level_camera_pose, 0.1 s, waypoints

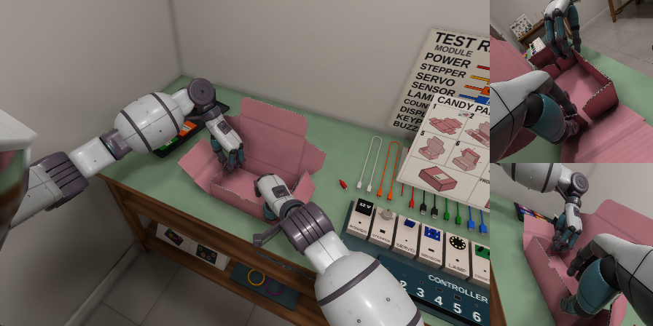R 62 674 490, -10 93 36, -23 -38 90, 41, tips 21 27 153, 30 89 155, 6 90 154. L -50 709 669, 1 100 -4, -82 3 57, 0, tips 22 -50 152, 32 -66 154, 6 -67 153. Base. Camera 1558, 1 72 69, 100 -1 0
R516669373490593536477462590041t500500500i500500500m500500500 L487677417501600496418503557000t500500500i500500500m500500500 B500500500

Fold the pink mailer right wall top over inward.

R515664371490593536477463590051t500494500i500506500m500505500 L488679417499600495418502557000t505466484i496523489m500510495
